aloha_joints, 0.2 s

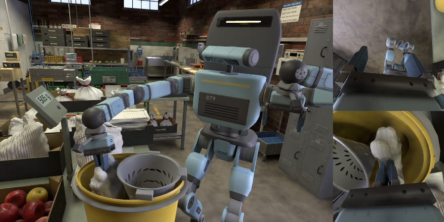R joints 87 15 -83 37 -82 79 -5, 856 -182 281, 10 32 -94, 46 -86 -24, 7. L joints 115 57 -96 110 -72 100 -121, 520 320 460, 0 0 -100, 9 -100 0, 94. Torso joints 340. Camera 1298 335 705, -81 -49 -31, -53 85 4
[2.014, 0.996, -1.671, 1.920, -1.251, 1.741, -2.113, 1.00, 1.520, 0.255, -1.451, 0.652, -1.426, 1.379, -0.090, 0.08, 0.340]

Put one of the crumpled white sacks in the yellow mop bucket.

[2.014, 0.996, -1.671, 1.920, -1.251, 1.741, -2.114, 1.00, 1.477, 0.255, -1.444, 0.655, -1.418, 1.345, -0.098, 0.07, 0.340]
